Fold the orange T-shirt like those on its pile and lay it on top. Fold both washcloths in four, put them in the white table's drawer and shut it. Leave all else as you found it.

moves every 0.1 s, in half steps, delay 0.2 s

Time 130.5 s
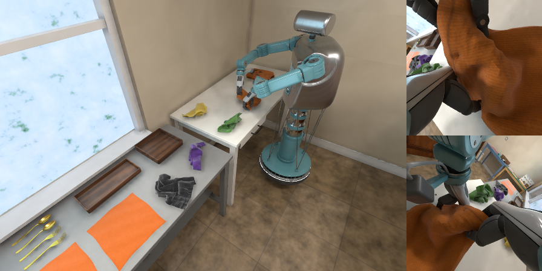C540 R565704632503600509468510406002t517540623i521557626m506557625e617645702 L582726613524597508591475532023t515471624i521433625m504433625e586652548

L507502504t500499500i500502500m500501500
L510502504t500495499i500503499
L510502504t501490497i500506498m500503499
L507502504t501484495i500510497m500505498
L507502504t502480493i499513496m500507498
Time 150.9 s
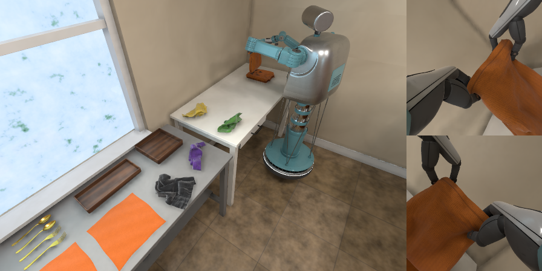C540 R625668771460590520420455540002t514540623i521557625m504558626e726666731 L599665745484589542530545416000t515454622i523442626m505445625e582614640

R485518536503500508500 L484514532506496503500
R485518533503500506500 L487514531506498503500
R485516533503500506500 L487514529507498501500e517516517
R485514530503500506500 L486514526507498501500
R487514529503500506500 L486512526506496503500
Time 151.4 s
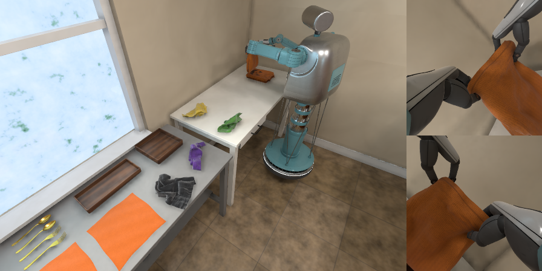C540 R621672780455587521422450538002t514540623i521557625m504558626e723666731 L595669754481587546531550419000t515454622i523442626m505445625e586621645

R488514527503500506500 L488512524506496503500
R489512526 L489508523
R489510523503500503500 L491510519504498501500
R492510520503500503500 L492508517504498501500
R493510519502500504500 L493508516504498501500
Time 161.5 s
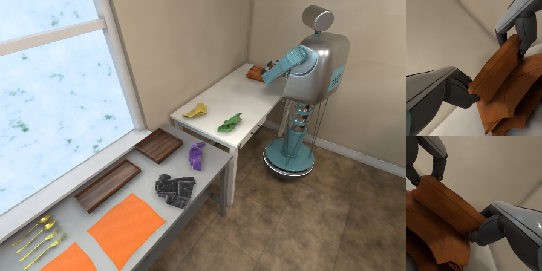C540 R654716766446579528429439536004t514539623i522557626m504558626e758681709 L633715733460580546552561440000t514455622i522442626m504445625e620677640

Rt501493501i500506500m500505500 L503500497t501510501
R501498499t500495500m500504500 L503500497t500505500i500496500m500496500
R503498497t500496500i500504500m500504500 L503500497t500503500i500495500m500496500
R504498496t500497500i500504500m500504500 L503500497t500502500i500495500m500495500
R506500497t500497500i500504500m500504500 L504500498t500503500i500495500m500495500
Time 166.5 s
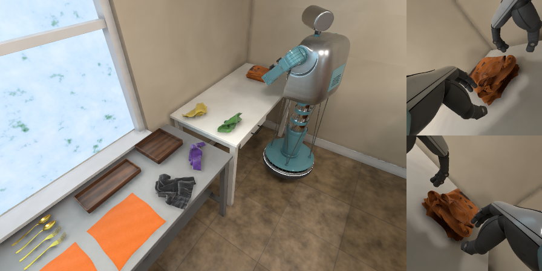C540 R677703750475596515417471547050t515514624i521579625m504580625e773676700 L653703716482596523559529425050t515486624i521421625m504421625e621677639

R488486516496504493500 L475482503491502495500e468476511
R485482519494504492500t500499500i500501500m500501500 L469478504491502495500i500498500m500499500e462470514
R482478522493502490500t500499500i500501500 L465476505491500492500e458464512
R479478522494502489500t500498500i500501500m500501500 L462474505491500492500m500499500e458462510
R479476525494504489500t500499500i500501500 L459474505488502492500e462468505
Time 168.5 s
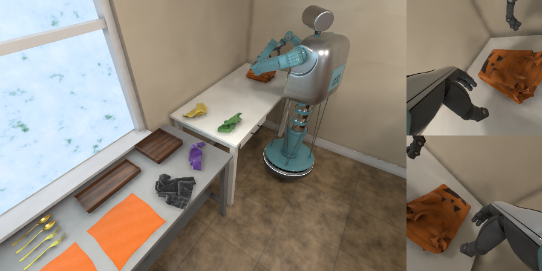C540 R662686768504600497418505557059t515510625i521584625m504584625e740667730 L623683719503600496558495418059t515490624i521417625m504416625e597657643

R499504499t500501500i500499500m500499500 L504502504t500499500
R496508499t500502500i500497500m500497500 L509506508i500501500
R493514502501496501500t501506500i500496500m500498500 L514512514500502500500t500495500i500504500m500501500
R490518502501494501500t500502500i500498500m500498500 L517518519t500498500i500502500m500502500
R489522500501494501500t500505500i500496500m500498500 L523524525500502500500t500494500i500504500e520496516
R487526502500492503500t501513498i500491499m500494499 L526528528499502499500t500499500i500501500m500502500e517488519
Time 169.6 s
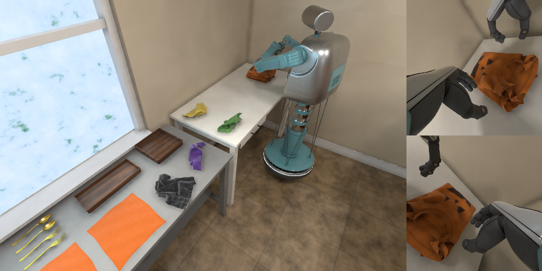C540 R658695769502600499413502550043t515520624i521576625m504578625e738670727 L632692728503600494555493417050t515485624i521421625m504419625e604654649

R490532502500494503500t500501500i500498500m500497500 L522532524500502500500t500499500m500503500e522484518
R493530502501496501500t500505500i500497500m500499500 L515530519t500497500i500502500m500501500e517486514
R496528499t500501500i500499500m500499500 L512528514501502499500t500501500i501500500m500501500e513488510
R499528499 L509528508e510498504
R500528500 L504528504i500499500
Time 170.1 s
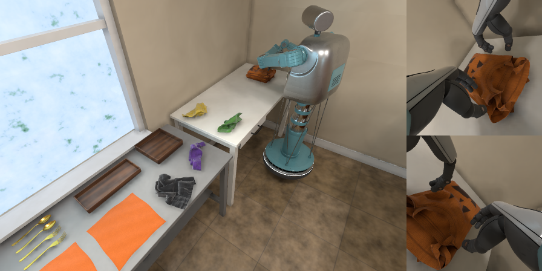C540 R655703769500600500410500545040t515520624i521574625m504575625e737673725 L639701735504600493554492416045t515483624i521423625m504422625e610650655

R499530501 L503530503
R499528501 L502528504
R500528500 L503528503
R501526499 L501524501
R500518500 L501518501
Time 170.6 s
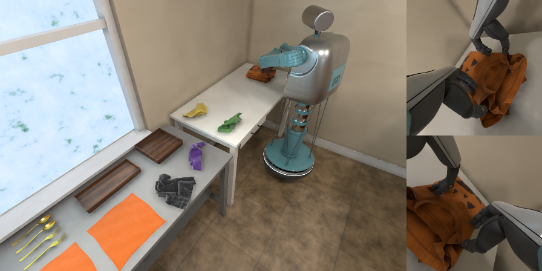C540 R654711769500600500410500544040t515519624i521574625m504575625e737675723 L640709737504600494553492416046t515484624i521423625m504422625e614651656

R500510500 L500512500
R500506500 L500506500
hold
hold
Rt500502500i500498500m500497500 Lt500498500i500503500m500503500
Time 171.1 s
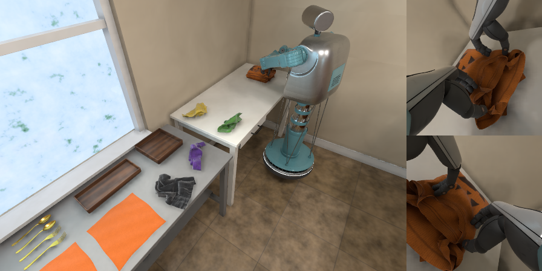C540 R654715769500600500410500544041t515519624i521574625m504575625e737676722 L640713737504600494553492416046t515484624i521423625m504422625e615653655

Rt501510498i500494499m500497499 Lt501490499i500506500
Rt502521495i499487497m500493498 Lt501479496i500513498m500506499
Rt502526493i499483496m500491498 Lt502475494i500516497m500509498
Rt501518495i500488497 Lt501484496i500511497
Rt500507499i500495500m500495500 Lt500497500i500503500m500505500
Rt500499501 Lt499504502
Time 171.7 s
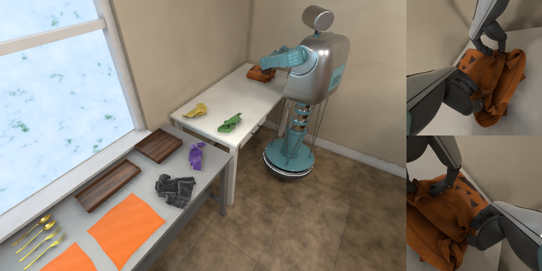C540 R654715769500600500410500544013t517537620i520562623m504568624e737676722 L640713737504600494553492416018t516465621i521435624m504429624e615653655

Rt499495502i500501501m500500501 Lt499507503i500497502m500500501
Rt499488504i500506502m500503501 Lt499511503i500494502m500498501
Rt499485504i501509502m500504501 Lt499513503i500492502m500496501
Rt499487503i501508502 Li500494501
hold
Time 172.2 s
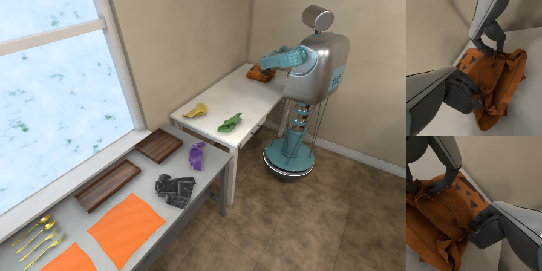C540 R654715769500600500410500544014t516535622i521562624m504566624e737676722 L640713737504600494553492416020t516469623i521434625m504432625e615653655

Ri500502500
Rt500499500
Rt500502500i500498500m500499500 Lt500498500i500502500m500502500
Rt500507499i500496500
Rt501514497i499492498m500497499
Rt502520494i499488496m500494498
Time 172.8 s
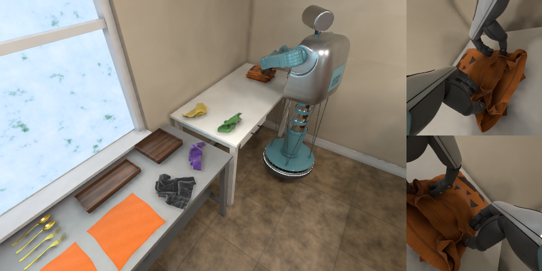C540 R654715769500600500410500544026t515526624i521567625m504567625e737676722 L640713737504600494553492416030t515475625i521431626m504430625e615653655

Rt502518494i499489496m500494498 Lt500498500i500502500m500503500
Ri500492498m500495499 Lt500492498i500505498m500502499
Rt500506498i500495499 Lt501485496i500510497m500505498
Rt500503499i500496499 Lt501483495i500511497m500505498
Rt500502500i500496500 Lt501485495i499509498m500505499
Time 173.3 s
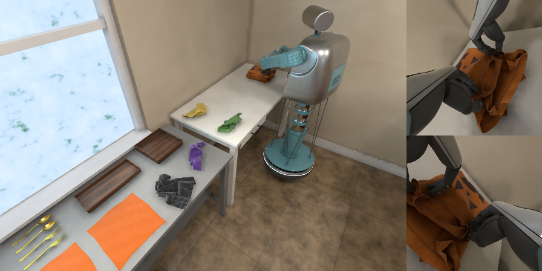C540 R654715769500600500410500544002t517542620i521558623m504561623e737676722 L640713737504600494553492416020t515470624i521436624m504434625e615653655

Ri500497500m500499501 Lt502481492i499513496m501507498
Rt500505499i500495499m500498500 Lt503480491i499514495m501508498
Rt501511496i500491497m500495499 Lt503479490i500516493m500508497
Rt501514494i499489496m500494498 Lt503477488i499518492m500508497
Rt502519491i499485494m501493498 Lm500508497
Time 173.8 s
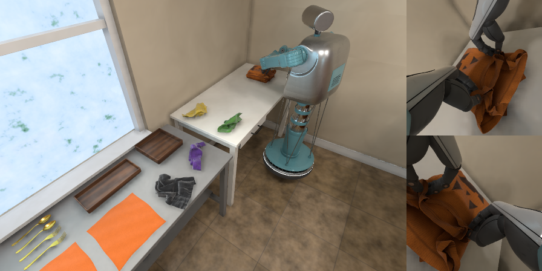C540 R654715769500600500410500544002t516542622i521557624m504560624e737676722 L640713737504600494553492416000t516457621i521443623m505441623e615653655

Rt503523488i499482492m501493497 Lt504476487i499520491m501508497
Rt504528485i499478490m501492497 Lt506474486i503522491m501509497
Rt504529484i499477489m500492496 Lt506473485i502523490m501510496
Rt503529484i498476489m500492497 Lt505472484i501523489
Rt504529483i498474488 Lt505471484i500524489m500510496
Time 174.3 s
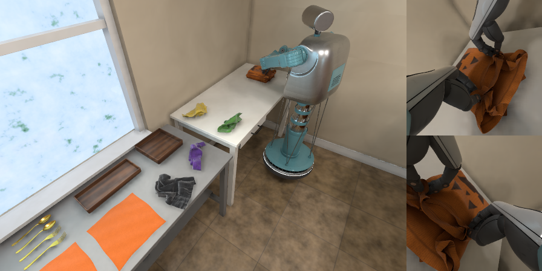C540 R654715769500600500410500544000t517545621i522558625m505553622e737676722 L640713737504600494553492416000t515456621i519443624m505443623e615653655

Rm500495498
Rt505529483i499473487m500495498 Li499524488m500510495
Rt505529483 Lt505470483i499525488m500511495
Ri498472486
Rm500496498 Lt504469483
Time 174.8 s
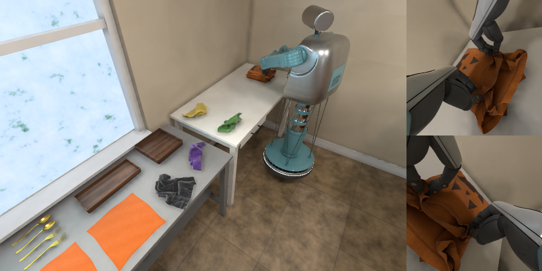C540 R654715769500600500410500544000t516547621i521558625m505548621e737676722 L640713737504600494553492416000t516456621i521444625m505444624e615653655

Ri498471486 Lm500511495
Rt504529482 Li497525487
Lt504469482i497526487
Lt505468482m502511495
hold
Lt505468481i498527486
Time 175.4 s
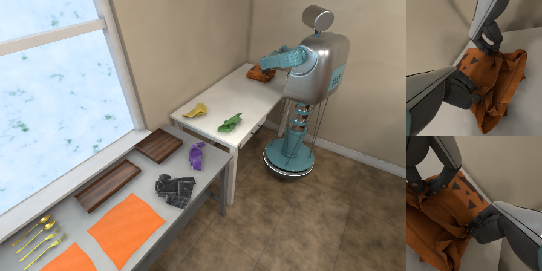C540 R654715769500600500410500544000t516547621i522558626m504547620e737676722 L640713737504600494553492416000t515456622i521444625m503445624e615653655

Rt504530482 Lt505468481m500512494
hold
hold
R500498500 L501498499
R501494499500500503500i497470485 L500496497501500501500
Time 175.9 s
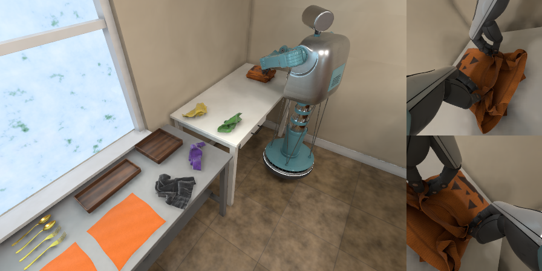C540 R654715769500600500410500544000t516547621i522559626m504547620e737676722 L640713737504600494553492416000t516455622i521443626m503445624e615653655

R503490497502500504500 L497492497504498504500
R503486497503502506500 L498488496507498504500
R503484497504502507500 L500486497509498505500
R504484496504502510500 L498486496509496505500i498528486m502512494
R507484496504502510500 L497486494510496507500
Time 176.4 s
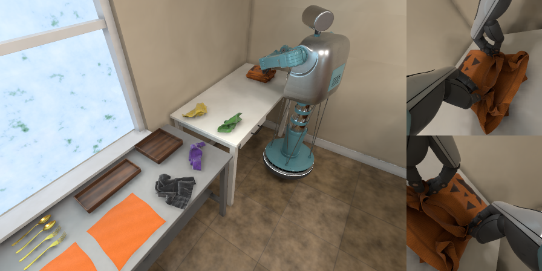C540 R655713769497600502411496545000t516548621i522558626m504547620e739676722 L640711736502600498554497416000t516455622i521443626m503445624e614653655

R507484496504502510500 L500488494510496507500
R506488494506502508500 L500492494510496507500t505467481
R506494494504502507500 L497494494510496507500
R506498494503502508500 L497498494507496507500e493498499
R506498494503502508500 L498500493507496507500
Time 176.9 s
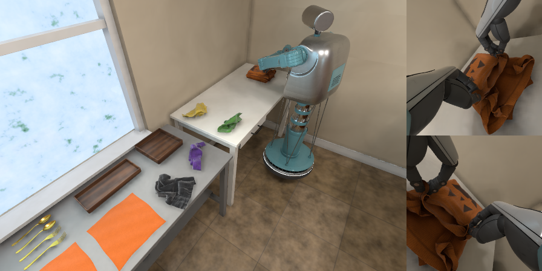C540 R656709767488599507412486546000t516548621i522558626m504547620e744677719 L639708735496600507557508418000t516456622i521444626m505445625e611654653

R508502491504502507500 L500500492507496507500
R510500490506502508500 L498502490507494507500t505467480e503516491
R508502488506502508500 L500504492509494505500m500513493e507524490
R508502488503502508500 L500504492510492507500
R508504491503502508500 L500504492509494508500e507520490
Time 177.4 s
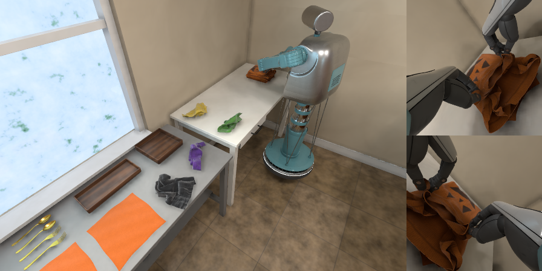C540 R657709765481598511415478547000t516548621i522558626m504547620e749679716 L639708734489598514560518422000t516455622i521443626m505445625e610655652

R508504491504502507500 L500502492509494508500
R508504491504502507500 L500504492507494507500e508522491
R507504493506502508500 L501504493507496507500
R506506497506502508500 L503508494507496507500e512522490
R506508497504502510500 L503508497509496508500e515522490
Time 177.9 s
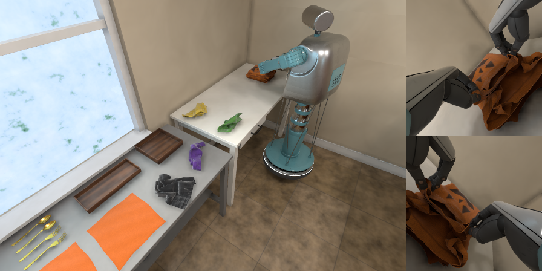C540 R659710763474595515417470548000t516548621i522558626m504547620e754681711 L638709732482596521562528427000t515455622i521443626m503445625e612660650

R504510498504502510500 L503512497510496510500e515522490
R503514497506502508500 L501516496510498510500e514522488
R503514497506504508500 L501516496509498508500e514522488
R504512498504504507500 L501514496507498507500e512520490
R504510498503502506500t505527483m501496498 L503510497506498506500e511516491
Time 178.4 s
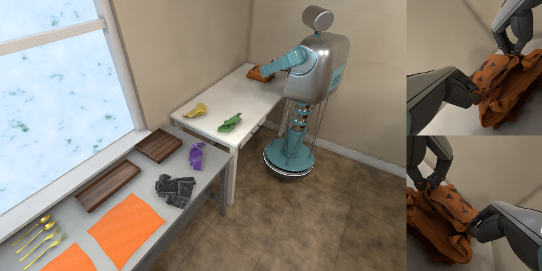C540 R660712762467592520421461548000t515550621i523558626m504547621e757683705 L639712731474592529562539431000t515455622i521443626m503445625e616666647

R503506500 L500508500e510514493
R500504500501500501500m500496498 L500504500501500501500e506508494
L500502500501500501500
hold
hold
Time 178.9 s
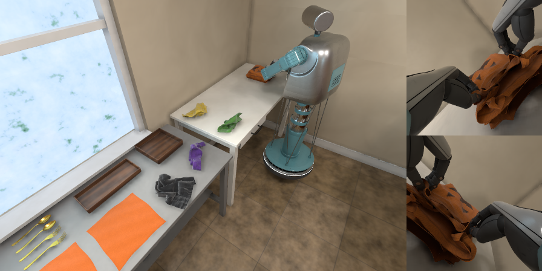C540 R660714762463590523423457548000t516550621i523558626m505547621e758685702 L639713731471590532561543434000t515455622i521443626m503445625e619670645

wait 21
R501500499t505526484i496471485 Lt505468481
R501502499t503518490i497477489m501500500 L501502499t503476488i498522490m501509496
R504502498t501500499i498490496m500506503 L503502497t501494497i499509496m501502498
R504502498t500488504i499498499m500510505 L504502496t500507501i499500499m501498500
R504502498t500482504i499502499m500513504 L504502496t499512502i498495499m501494500
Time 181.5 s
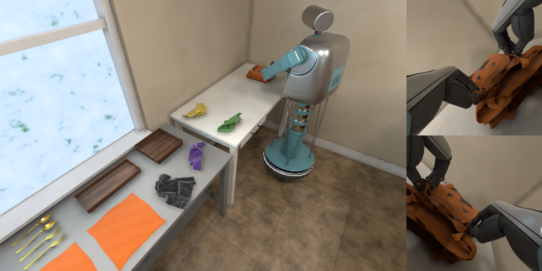C540 R660714762463590523423457548000t515550620i522559626m504548621e758685702 L639714731470590532561544434000t516456623i523444626m503445625e619670645

R503502497t500483504i499499499m500509503 L503502497i499497500m500497501
R503500497t500487502i500506500m500508501 L503502497t500511501i500493500m500493500
R504500496t500496500i500502500m500503500 L504500496t500504500i500497500m500498500
R504502496t500495500i500506500m500507500 L506500497t500505500i500494500m500494500
R504502496t500500499i500502500m500502500 L504500496t500501500i500497500m500498500e506508494
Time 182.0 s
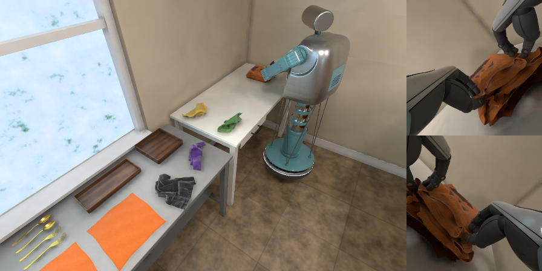C540 R661714761463590523423457548016t515530625i521561625m504561625e759685701 L640714730470590532561544434016t515469624i521438625m504438625e619671645

R504500496t500495500i500506500m500506500 L504500496t500505500i500494500m500494500
R504500496t500498500i500502500m500502500 L504500496t500502500i500498500m500498500
R506500494t500493500i500507500m500507500 L506500497t500506500i500494500m500494500
R507500496t500498500i500502500m500502500 L507502496t500503500i500498500m500498500
R507500496t500493500i500507500m500506500 L507500496t500507500i500494500m500494500
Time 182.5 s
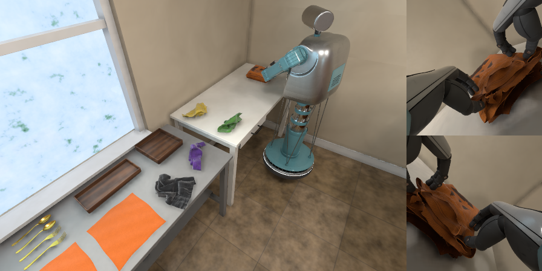C540 R663715760463590523423457548025t515527624i521567625m504567625e760684700 L641714729470590532561544434026t515473624i521432625m504432625e620672644

R507500493t500498500i500502500m500502500 L508500494t500503500i500498500m500498500
R508500491t500495500i500504500m500504500 L510500493t500504500i500496500m500496500
R511500491t500498500m500502500 L511500491
R514500491t500497500i500503500m500503500 L512500490t500503500
R515500490t500498500 L517500488i500498500m500498500e510512493
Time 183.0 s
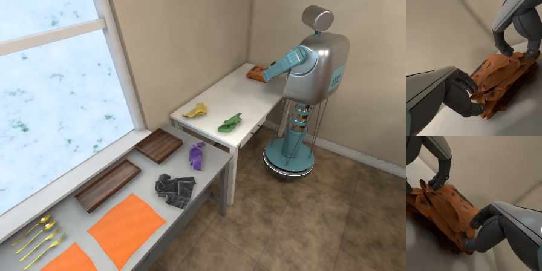C540 R665715758463590523423457548038t515521624i521573625m504573625e762684699 L643714727470590532561544434038t515480624i521426625m504426625e621673643

R518498487t500498500 L518498487i500499500
R518498487t500498500i500501500m500501500 L518498487i500499500
R518498487 L518498487
R517498488i500501500m500501500 L517498488t500501500i500499500m500499500e514512491
R515500490 L515498490
